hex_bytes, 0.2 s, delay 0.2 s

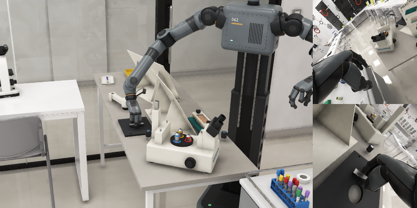R -94 1032 2137, 0 100 -1, 28 0 -96, 12, tips 17 33 123, 25 61 124, 6 61 124, -13 41 62. L 638 707 1691, -1 100 1, 94 1 34, 45, tips 17 -16 123, 26 -78 125, 6 -78 124, -13 -40 67. Base. Camera 1059, 1 39 92, 100 -2 0

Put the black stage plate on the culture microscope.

8008017DC800800800FFF8008008008008008008008008007FF80D7EA800800800800800800871800800800800800800800800800800800800800800800
